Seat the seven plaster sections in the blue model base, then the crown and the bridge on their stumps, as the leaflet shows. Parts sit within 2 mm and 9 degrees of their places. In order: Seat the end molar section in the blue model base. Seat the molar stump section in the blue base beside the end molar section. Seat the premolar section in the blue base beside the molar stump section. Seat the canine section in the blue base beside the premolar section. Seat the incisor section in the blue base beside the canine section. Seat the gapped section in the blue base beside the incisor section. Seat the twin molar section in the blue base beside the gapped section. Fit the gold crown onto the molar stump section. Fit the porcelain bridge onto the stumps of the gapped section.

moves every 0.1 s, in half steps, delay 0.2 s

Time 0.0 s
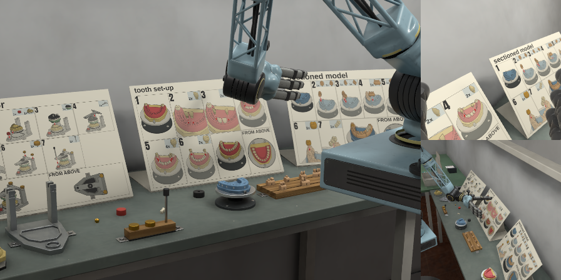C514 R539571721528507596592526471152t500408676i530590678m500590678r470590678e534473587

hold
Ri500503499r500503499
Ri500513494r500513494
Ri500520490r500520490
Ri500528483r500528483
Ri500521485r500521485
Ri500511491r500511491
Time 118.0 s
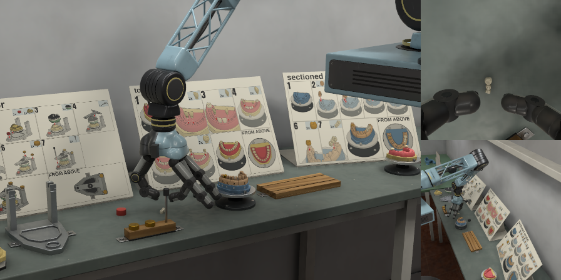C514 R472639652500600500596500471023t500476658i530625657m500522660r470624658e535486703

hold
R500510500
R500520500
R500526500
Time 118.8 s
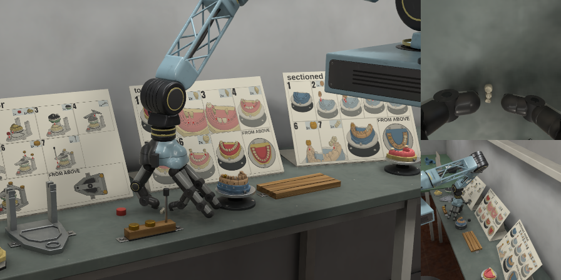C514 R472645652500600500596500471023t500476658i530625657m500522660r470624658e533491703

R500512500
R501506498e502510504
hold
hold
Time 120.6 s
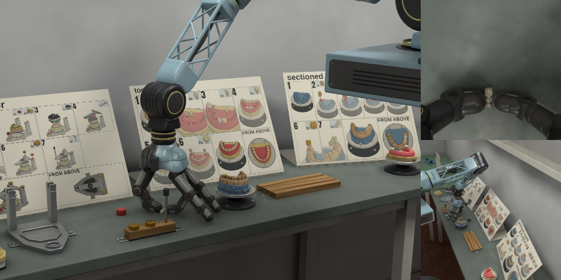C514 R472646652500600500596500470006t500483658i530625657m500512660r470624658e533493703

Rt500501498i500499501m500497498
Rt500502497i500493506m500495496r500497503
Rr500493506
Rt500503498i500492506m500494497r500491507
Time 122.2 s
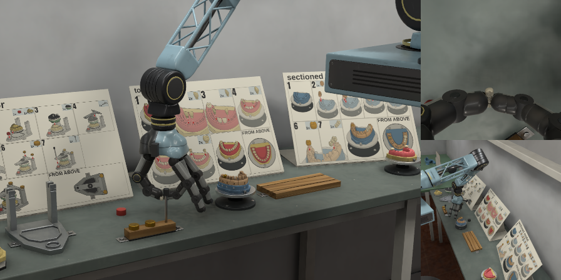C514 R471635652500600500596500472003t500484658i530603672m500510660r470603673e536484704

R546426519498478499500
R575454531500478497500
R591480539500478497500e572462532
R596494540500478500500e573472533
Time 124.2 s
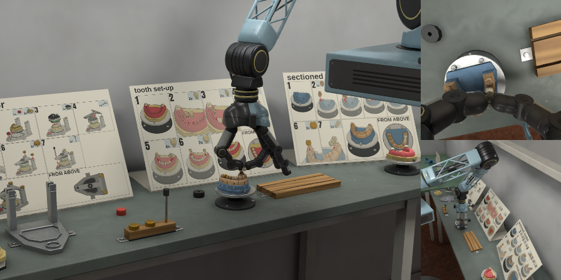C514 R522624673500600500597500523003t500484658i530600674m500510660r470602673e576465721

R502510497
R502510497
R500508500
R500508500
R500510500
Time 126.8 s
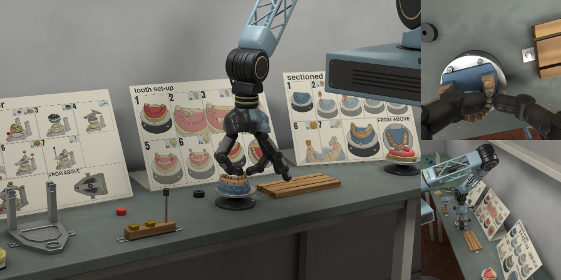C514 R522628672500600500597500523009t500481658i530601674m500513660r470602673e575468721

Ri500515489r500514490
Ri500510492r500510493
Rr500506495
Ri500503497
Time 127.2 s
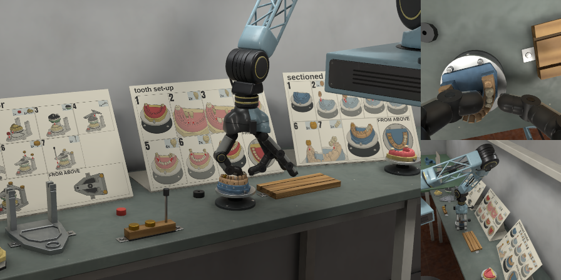C514 R522628672500600500597500523015t500479658i530619661m500518660r470620661e575468721

Ri500502498r500502498
hold
Rr500503497
R500498500
R500488500500498500500
R500476500500496503500e515480497
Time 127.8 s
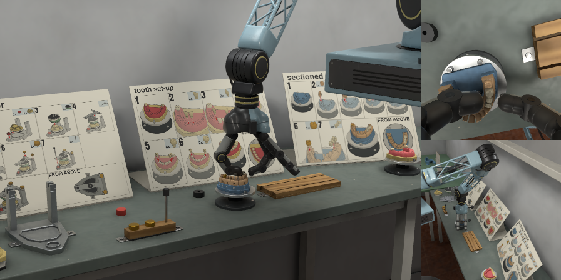C514 R522628672500600500597500523016t500479658i530624657m500518660r470622659e575468721

R502472501503486505500r500504496e517476495
R503476500505474509500
R501476496507470511500
R501474496510470510500t500499500m500502500
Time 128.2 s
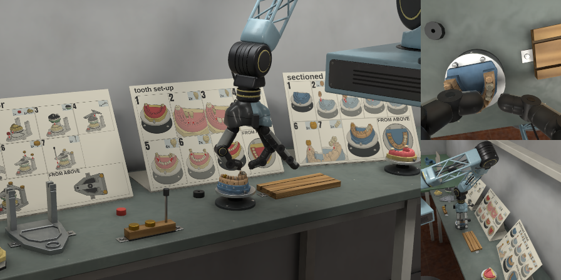C514 R522623672496600502594503534016t500479658i530624657m500518660r470622659e578463720

R499476494510470510500t500495500m500505500
R499480494510470510500t500492500m500508500e511486496
R498482493510470510500t500489501m500510500e511490499
R499482492511470509500t500488500m500511500e508488496
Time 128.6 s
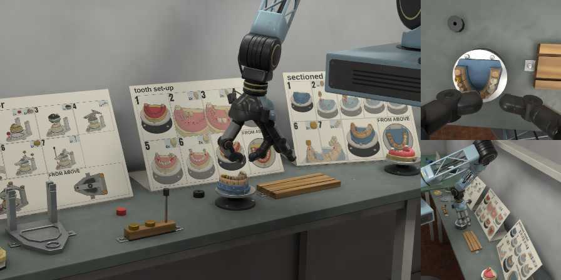C514 R522618671489599507585506552021t500477658i530624657m500521660r470622659e578458718

R499480492511470509500t500488504m500512504e506486492
R497478490514470508500t500489508m500512509e503486492
R497478490514470508500t500493507
R499480489514472508500
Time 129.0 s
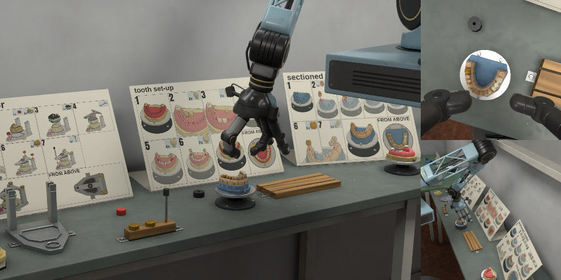C514 R521613669479597512568506573051t500462662i530624657m500537665r470622659e580454717

R500480490512472507500t500498502
R499482492513476506500t500498501
R498490496509486505500t500500499
hold
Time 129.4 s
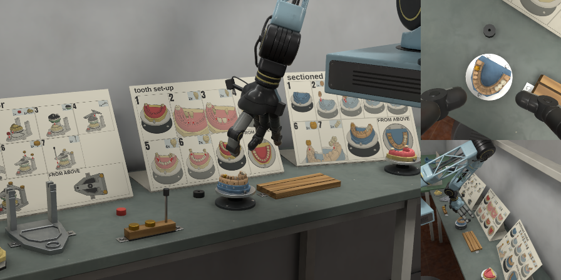C514 R521609667471594516551501586060t500457667i530624657m500541669r470622659e580451714

Rt500500499
R503500500500500500500
R501498498
hold
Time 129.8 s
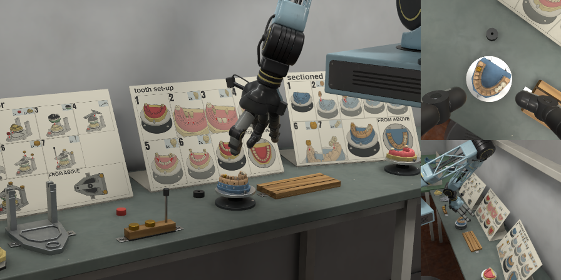C514 R521608667470594517549500587060t500457667i530624657m500541669r470622659e580451715

R500500500
hold
hold
hold
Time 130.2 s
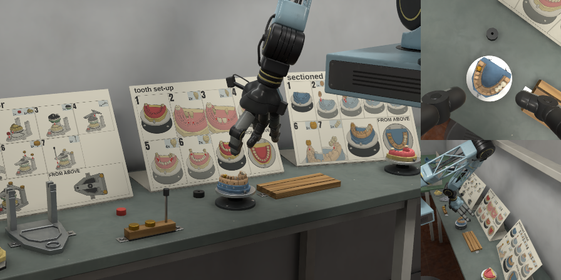C514 R521608667470594517549500587060t500457667i530624657m500541669r470622659e580451714

hold
hold
hold
hold
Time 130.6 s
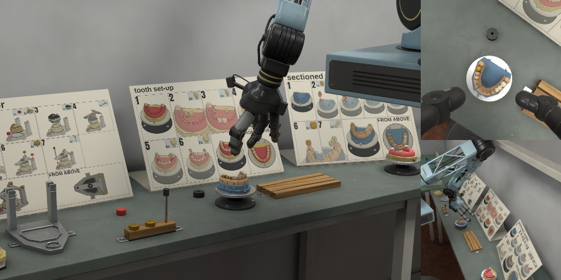C514 R521608667470594517549500587060t500457667i530624657m500541669r470622659e580451714

hold
hold
hold
hold
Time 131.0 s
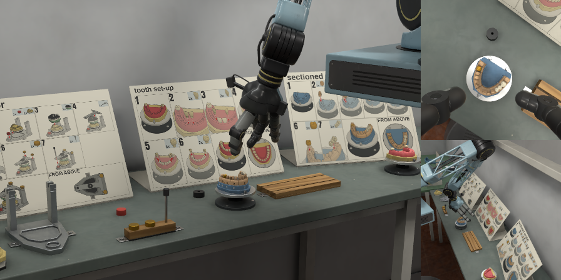C514 R521608667470594517549500587060t500457667i530624657m500541669r470622659e580451714

done
